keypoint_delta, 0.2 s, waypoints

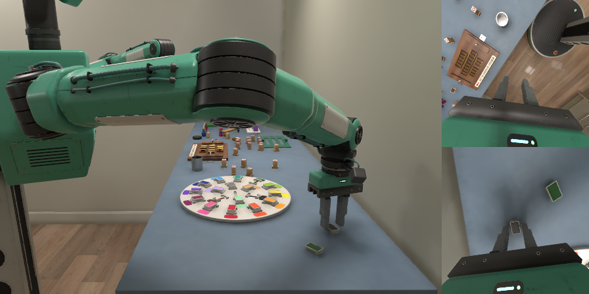R 252 361 692, 0 100 0, -96 0 -28, 30. L -214 166 1249, -1 100 -1, -91 -1 -42, 30. Base. Camera 387, 0 25 97, 100 1 0

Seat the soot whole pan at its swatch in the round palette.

R500507499500500501500500501 L500500500 B500500500
